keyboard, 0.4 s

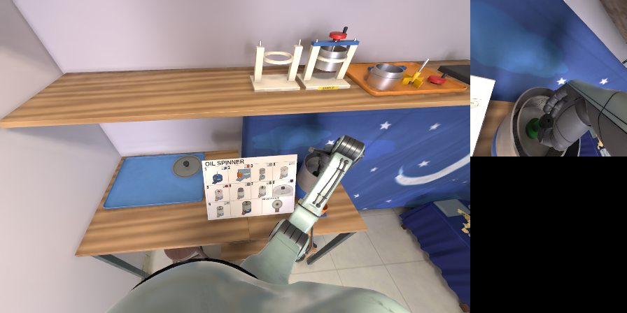R 398 620 510, 1 100 -1, 46 0 89, 37, tips 19 28 148, 31 84 150, 8 84 149, -13 48 80. Base. Head -30 47. Camera 1628, 0 73 68, 100 0 0

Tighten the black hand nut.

> d1 q35
